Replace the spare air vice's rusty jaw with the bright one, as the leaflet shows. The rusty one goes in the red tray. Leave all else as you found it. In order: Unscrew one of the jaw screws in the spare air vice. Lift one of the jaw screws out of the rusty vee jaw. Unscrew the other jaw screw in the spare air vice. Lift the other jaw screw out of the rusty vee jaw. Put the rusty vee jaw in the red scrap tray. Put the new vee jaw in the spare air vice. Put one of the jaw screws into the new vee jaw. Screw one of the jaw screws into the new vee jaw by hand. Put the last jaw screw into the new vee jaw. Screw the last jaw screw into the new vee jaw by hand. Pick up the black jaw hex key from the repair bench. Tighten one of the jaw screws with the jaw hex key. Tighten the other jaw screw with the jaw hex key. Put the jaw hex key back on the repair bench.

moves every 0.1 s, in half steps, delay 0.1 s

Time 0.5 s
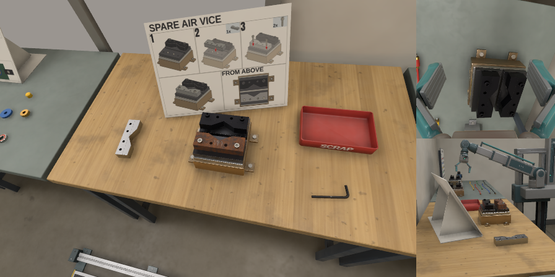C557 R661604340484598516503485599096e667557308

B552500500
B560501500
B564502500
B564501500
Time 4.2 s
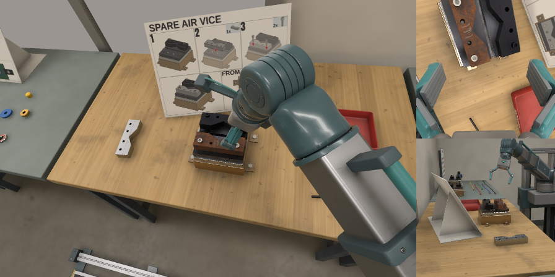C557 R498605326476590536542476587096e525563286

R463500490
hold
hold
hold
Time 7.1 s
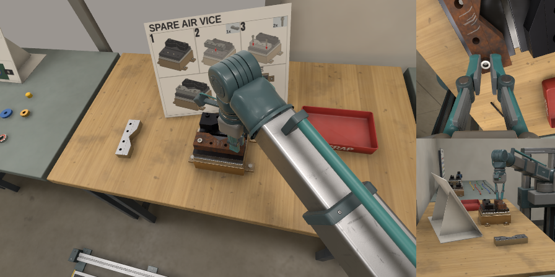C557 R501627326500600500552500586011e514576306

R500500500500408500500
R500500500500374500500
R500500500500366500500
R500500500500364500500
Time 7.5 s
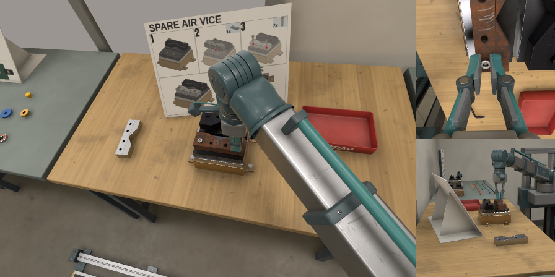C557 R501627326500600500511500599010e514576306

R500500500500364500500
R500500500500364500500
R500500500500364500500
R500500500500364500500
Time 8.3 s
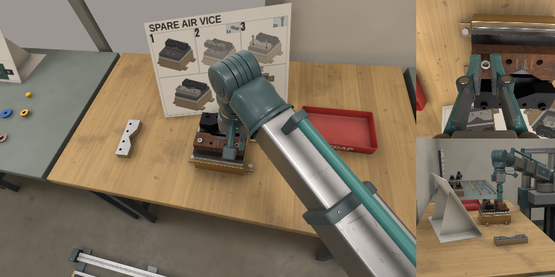C557 R501627326500600500400500503010e514576306

R500500500500364500500
R500500500500364500500
R500500500500364500500
R500500500500364500500
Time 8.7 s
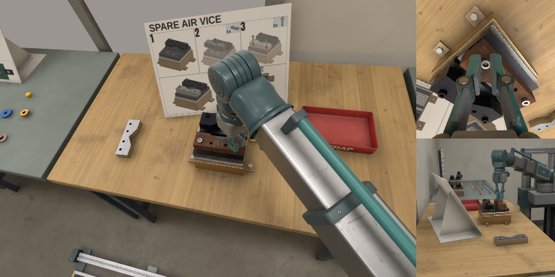C557 R501627326500600500430500429010e514576306

R500500500500364500500
R500500500500362500500
R500500500500362500500
R500500500500364500500
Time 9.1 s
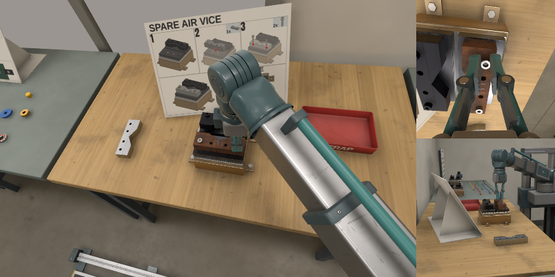C557 R501627326500600500505500400010e514576306

R500500500500364500500
R500500500500364500500
R500500500500364500500
R500500500500364500500
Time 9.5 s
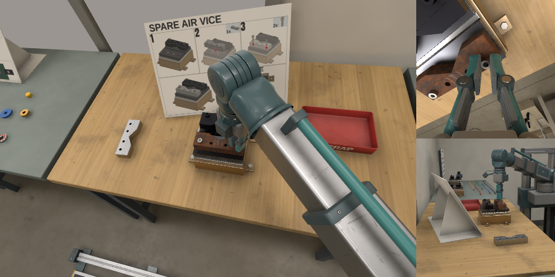C557 R501627326500600500583500445010e514576306

R500500500500370500500
R500500500500408500500
hold
hold
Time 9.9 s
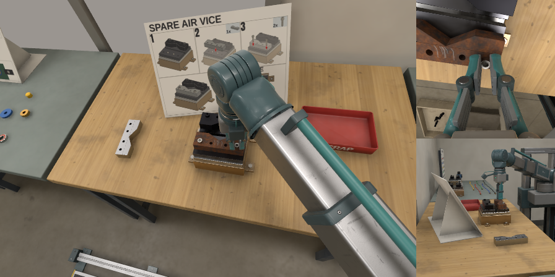C557 R501627326500600500600500507010e514576306

hold
hold
R500500500500496500510
R500500500500500500500
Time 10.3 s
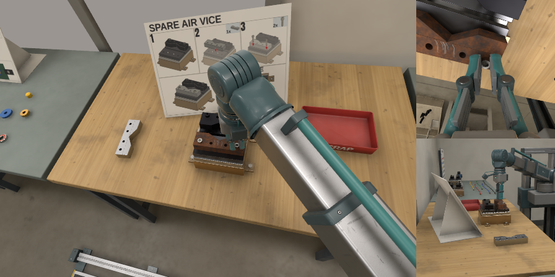C557 R501627326500600500599500512010e514576306

R500500500500538500500
R500502500500582500500
R500500500500614500500
R500500500500624500500
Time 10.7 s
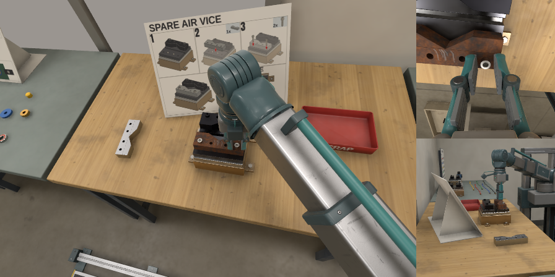C557 R501627326500600500597500475021e514576306

R500500500500628500500
R500500500500628500500
R500500500500628500500
R500500500500628500500
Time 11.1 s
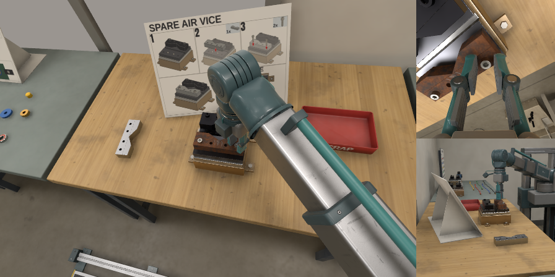C557 R501627326500600500560500420021e514576306

R500500500500628500500
R500500500500628500500
R500500500500628500500
R500500500500628500500
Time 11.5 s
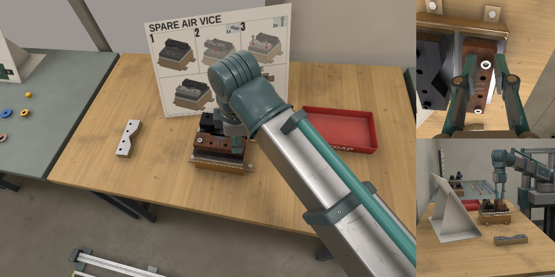C557 R501627326500600500487500401021e514576306

R500500500500628500500
R500500500500628500500
R500500500500628500500
R500500500500628500500
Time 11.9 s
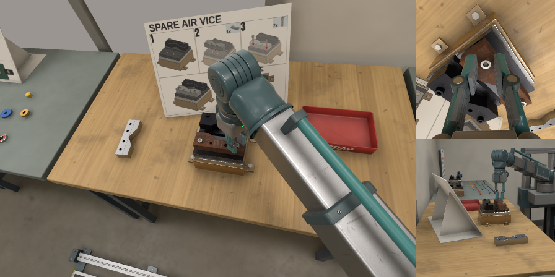C557 R501627326500600500421500439021e514576306

R500500500500628500500
R500500500500628500500
R500500500500628500500
R500500500500628500500
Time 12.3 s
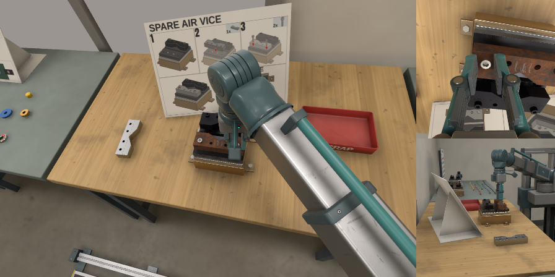C557 R501627326500600500401500512021e514576306

R500500500500628500500
R500500500500628500500
R500500500500628500500
R500500500500628500500
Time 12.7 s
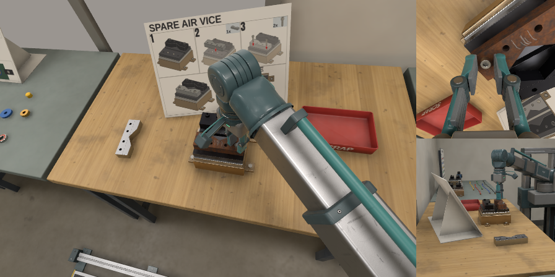C557 R501627326500600500437500578021e514576306

R500500500500628500500
R500500500500628500500
R500500500500628500500
R500500500500620500479
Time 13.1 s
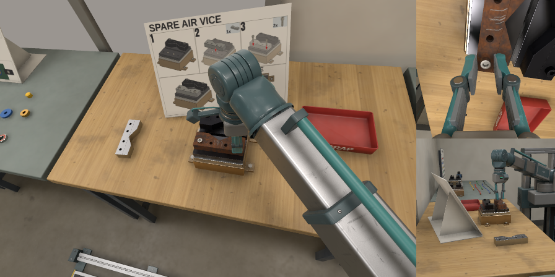C557 R501627326500600500510500600021e514576306

R500500500500582500500
R500500500500530500500
R500500500500462500500
R500500500500408500500
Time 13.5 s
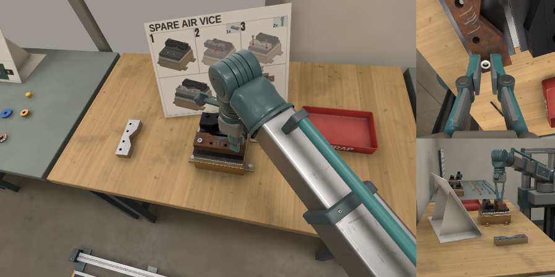C557 R501627326500600500550501587011e515576306

R500500500500376500500
R500500500500366500500
R500500500500364500500
R500500500500364500500
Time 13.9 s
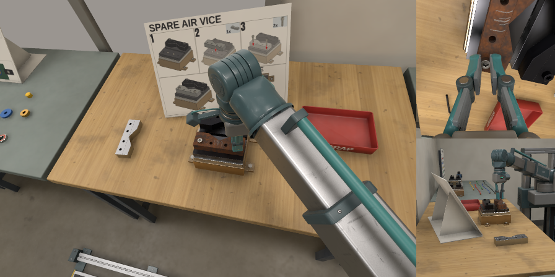C557 R501627326500600500481500598010e514576306

R500500500500364500500
R500500500500364500500
R500500500500364500500
R500500500500362500500
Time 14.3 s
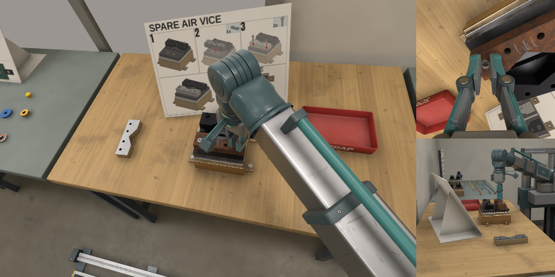C557 R501626326500600500415500552010e514576306

R500500500500362500500
R500500500500364500500
R500500500500364500500
R500500500500364500500
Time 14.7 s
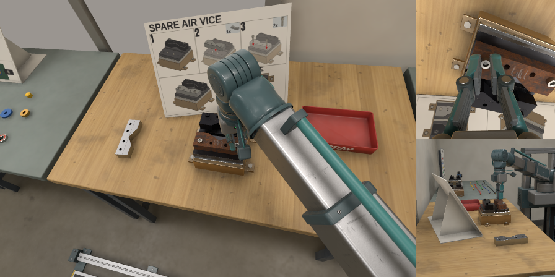C557 R501626326500600500404500473010e514576306

R500500500500364500500
R500500500500364500500
R500500500500364500500
R500500500500362500500
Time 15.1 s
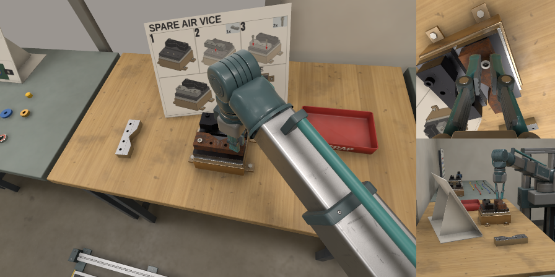C557 R501626326500600500464500407010e514576306

R500500500500362500500
R500500500500364500500
R500500500500364500500
R500500500500364500500
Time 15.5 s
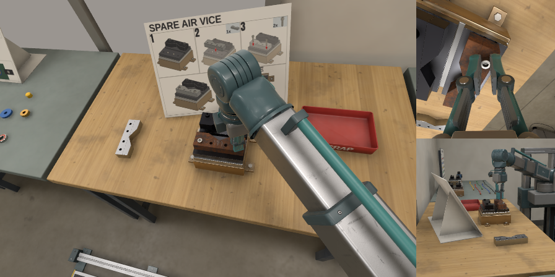C557 R501626326500600500535500407010e514576306

R500500500500364500500
R500500500500364500500
R500500500500364500500
R500500500500370500500
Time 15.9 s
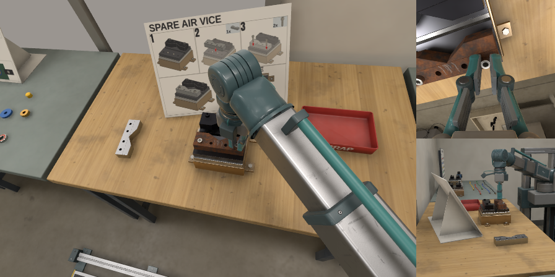C557 R501626326500600500593500463010e514576306

R500500500500408500500
hold
hold
hold
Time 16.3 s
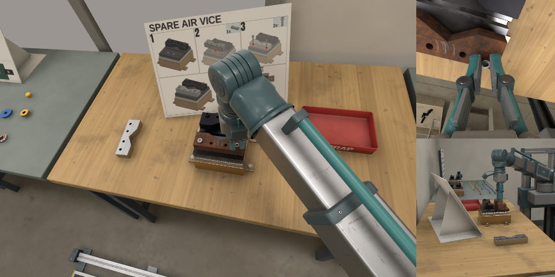C557 R501626326500600500599500512010e514576306

hold
R500500500500496500510
R500500500500500500500
R500500500500538500500
R500502500500582500500
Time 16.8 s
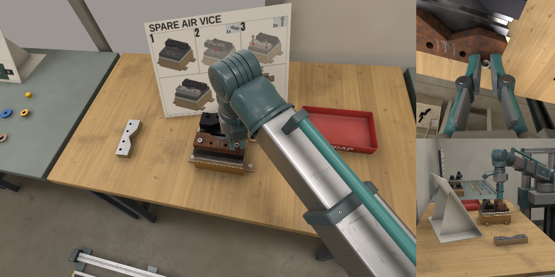C557 R501626326500600500599500514016e514575306

R500500500500614500500
R500500500500624500500
R500500500500628500500
R500500500500628500500
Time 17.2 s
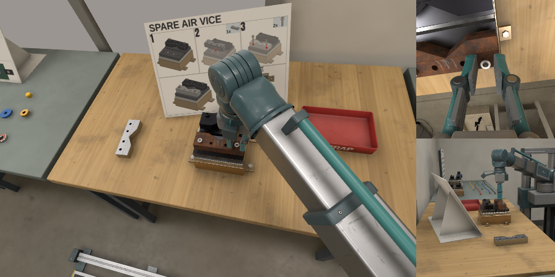C557 R501626326500600500591500458021e514576306

R500500500500628500500
R500500500500628500500
R500500500500628500500
R500500500500628500500
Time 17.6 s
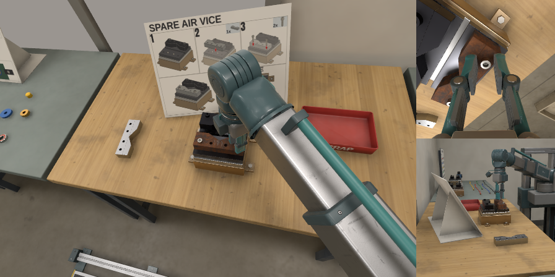C557 R501626326500600500535500406021e514576305

R500500500500628500500
R500500500500628500500
R500500500500628500500
R500500500500628500500
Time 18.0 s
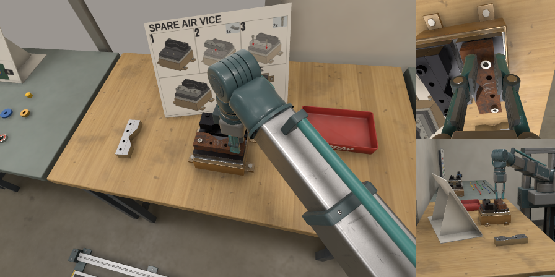C557 R501626326500600500459501409021e514576306

R500500500500628500500
R500500500500628500500
R500500500500628500500
R500500500500628500500
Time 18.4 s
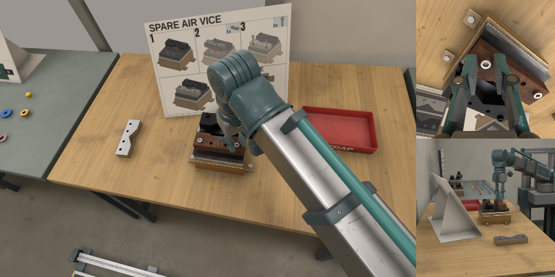C557 R501626326501600500407501464021e514576306

R500500500500628500500
R500500500500628500500
R500500500500628500500
R500500500502628501500
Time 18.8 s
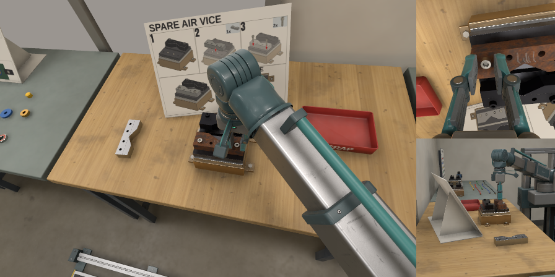C557 R501626326501600500408501540021e514576306

R500500500502628501500
R500500500500628500500
R500500500500628500500
R500500500500628500500
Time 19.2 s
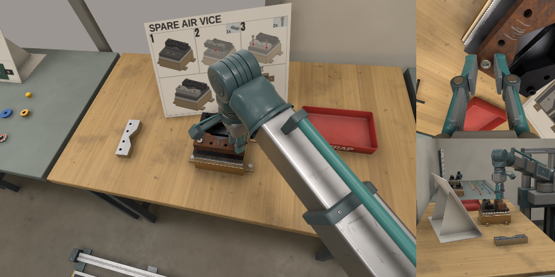C557 R501626326500600500462500593021e514576306

R500500500500628500500
R500500500500620500479
R500500500500582500500
R500500500500530500500
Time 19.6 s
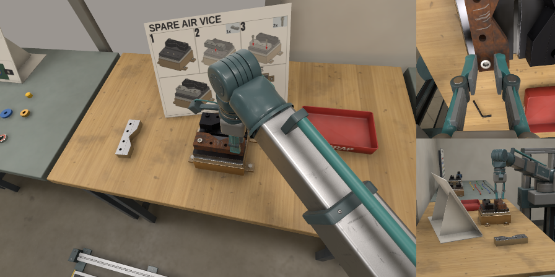C557 R501626326500600500537500593020e514576306

R500500500500462500500
R500500500500408500500
R500500500500376500500
R500500500500366500500
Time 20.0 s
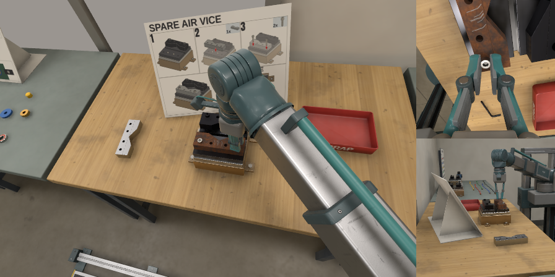C557 R501626326500600500531500595011e514576306

R500500500500364500500
R500500500500364500500
R500500500500364500500
R500500500500364500500
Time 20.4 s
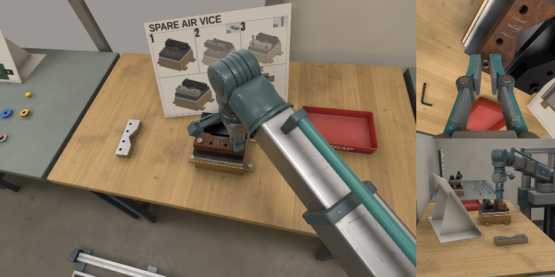C557 R501626326500600500452500588010e514575306

R500500500500364500500
R500500500500364500500
R500500500500364500500
R500500500500362500500
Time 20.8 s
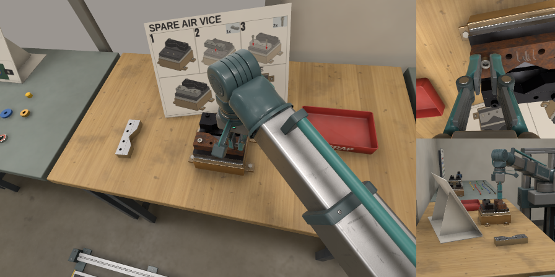C557 R501626326500600500403500524010e514575306

R500500500500362500500
R500500500500364500500
R500500500500364500500
R500500500500364500500
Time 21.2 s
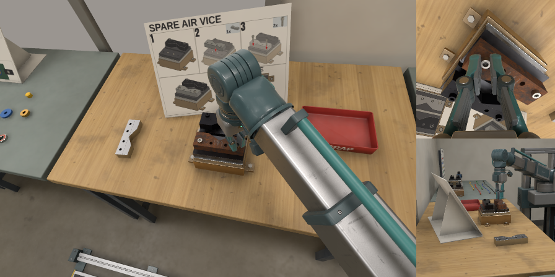C557 R501626326500600500417500444010e514575306

R500500500500364500500
R500500500500364500500
R500500500500364500500
R500500500500362500500
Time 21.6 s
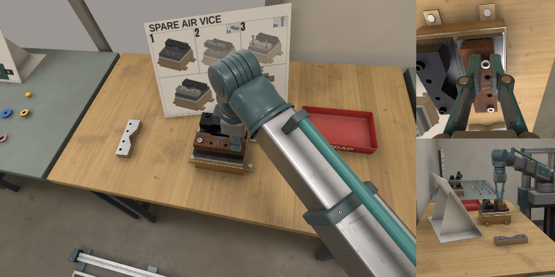C557 R501626326500600500484500401010e514575306

R500500500500362500500
R500500500500364500500
R500500500500364500500
R500500500500364500500
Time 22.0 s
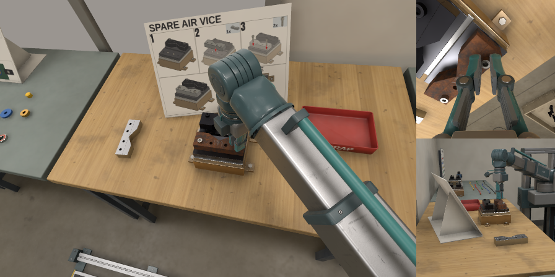C557 R501626326500600500562500422010e514575306

R500500500500364500500
R500500500500372500500
R500500500500410500500
R500500500500452500500
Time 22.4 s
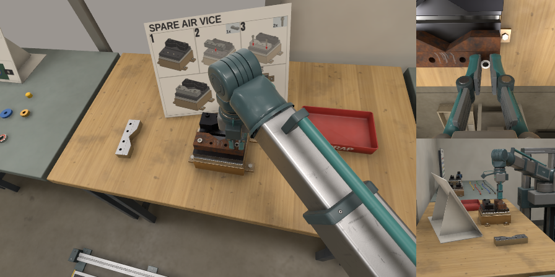C557 R501626326500600500600500492010e514575306

hold
hold
hold
R500500500500498500510
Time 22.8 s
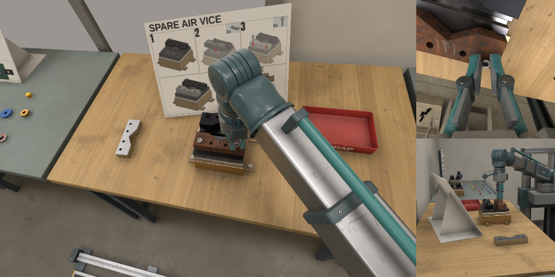C557 R501626326500600500599500513010e514575306

R500500500500502500500
R500500500500538500500
R500502500500582500500
R500502500500614500500
R500500500500624500500
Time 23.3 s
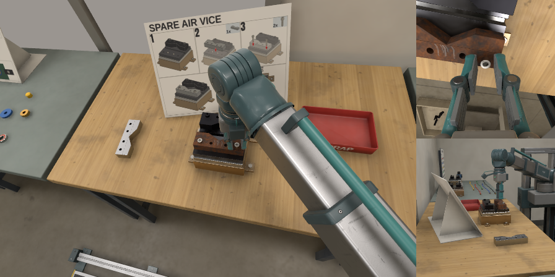C557 R501626326500600500600500493021e514575306

R500500500500626500500
R500500500501628498500
R500500500501628498500
R500500500500628500500
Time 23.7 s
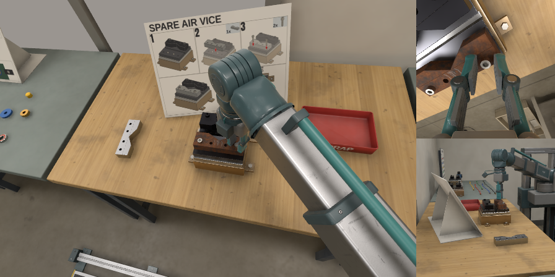C557 R501626326500600500568500426021e514575306

R500500500500628500500
R500500500500628500500
R500500500500628500500
R500500500500628500500
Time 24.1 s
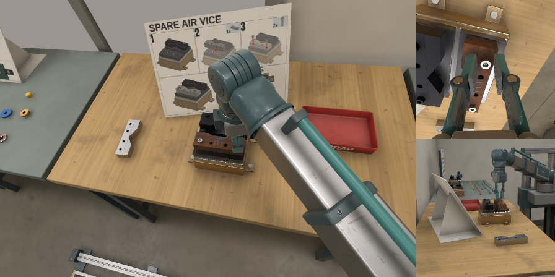C557 R501626326500600500487500401021e514575306

R500500500500628500500
R500500500500628500500
R500500500500628500500
R500500500500628500500
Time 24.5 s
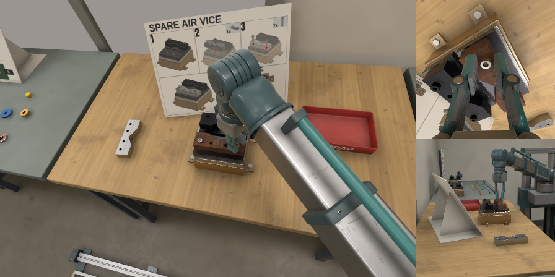C557 R501626326500600500428500431021e514575306

R500500500500628500500
R500500500500628500500
R500500500500628500500
R500500500500628500500
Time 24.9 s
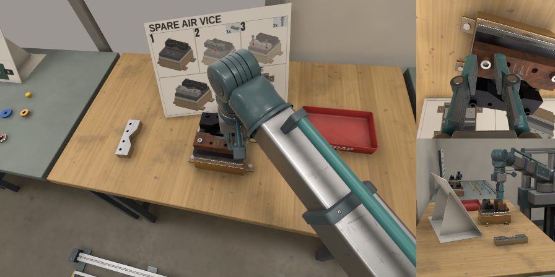C557 R501626326500600500401500511021e514575306

R500500500500628500500
R500500500500628500500
R500500500500628500500
R500500500500628500500
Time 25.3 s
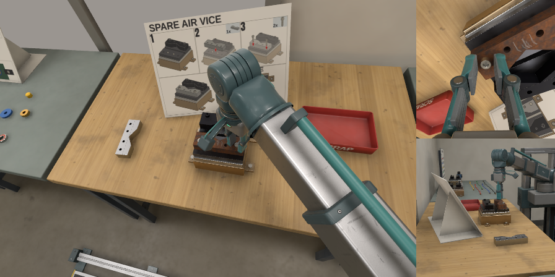C557 R501626326500600499430501571021e514575306

R500500500500628500500
R500500500500628500500
R500500500500628500500
R500500500500620500479
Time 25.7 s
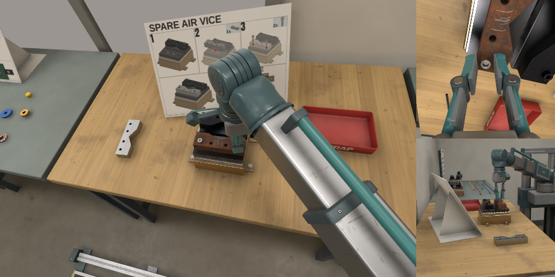C557 R501626326500600499500501600021e514575306

R500500500500582500500
R500500500500530500500
R500500500500462500500
R500500500500408500500
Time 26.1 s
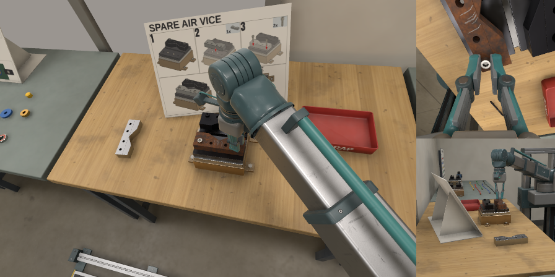C557 R501626326499600499551501586011e515575306

R500500500502376501500
R500500500502366501500
R500500500500364500500
R500500500500364500500
